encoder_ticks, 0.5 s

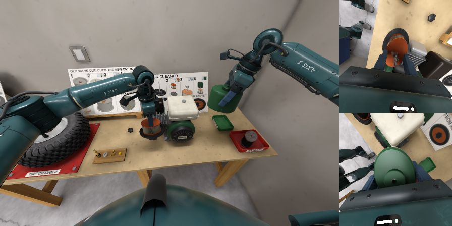R joints 85 58 -66 98 -82 94 -25, 483 -261 328, 12 28 -95, 91 -40 -1, 83. L joints 83 19 -81 87 -98 96 167, 486 48 219, 1 0 -100, 98 18 1, 42. Torso joints 457. Base. Head -5 42. Camera 113 -8 591, 74 -7 -67, -9 -100 0
3010,2711,1303,3167,1117,3120,1765,83,2990,2269,1127,3038,936,3141,3945,42,457,0,0,2048,1989,2525

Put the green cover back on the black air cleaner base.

3010,2711,1303,3167,1117,3121,1765,72,2990,2270,1127,3038,937,3139,3946,0,457,0,0,2048,1989,2525
